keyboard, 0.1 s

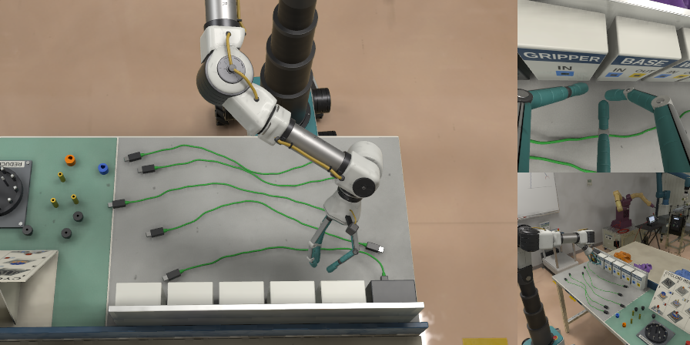R 212 1652 514, -27 82 -51, -88 1 47, 19, tips 0 -31 199, 8 4 200, -7 4 199. Base. Camera 1753, 4 91 41, 100 -4 0

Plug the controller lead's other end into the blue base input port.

> a27 r1 e3 x1
